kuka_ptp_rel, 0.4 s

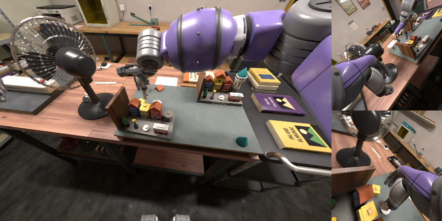R joints 123 14 -103 96 67 -59 67, 516 97 164, 0 1 -100, 90 44 1, 50, tips 15 14 124, 24 79 126, 6 79 125, -10 40 66. L joints 117 106 -70 112 112 -81 -20, 331 430 283, 0 0 -100, -87 49 0, 29, tips 15 -24 124, 24 -68 125, 6 -70 125, -10 -40 66. Torso joints 478. Base. Head 0 49. Camera 140 0 466, 66 0 -75, 0 -100 0

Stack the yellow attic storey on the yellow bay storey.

R: PTP_REL {A1 -5.91, A2 -3.42, A3 -0.11, A4 -11.05, A5 5.01, A6 9.54, A7 -21.55}
R: GRIP(50.3)
L: GRIP(29.4)
